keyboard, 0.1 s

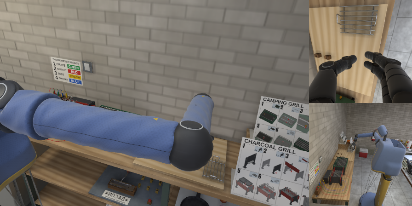R 252 778 899, 7 97 24, -30 25 -92, 21, tips 0 -22 177, 15 21 178, -15 21 178. Base. Camera 932, 3 48 88, 100 -5 0

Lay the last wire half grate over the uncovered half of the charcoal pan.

> d24 f6 s13
